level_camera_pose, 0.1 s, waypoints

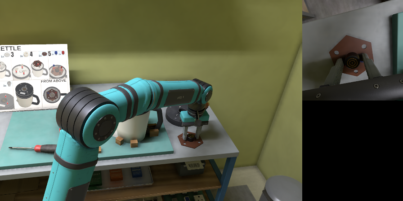R 224 790 959, 0 100 0, -98 0 -20, 46. Base. Camera 811, 4 54 84, 100 -7 0
R556697490500600500402500480046 B500500500

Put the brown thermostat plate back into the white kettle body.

R556698490500600500402500480000
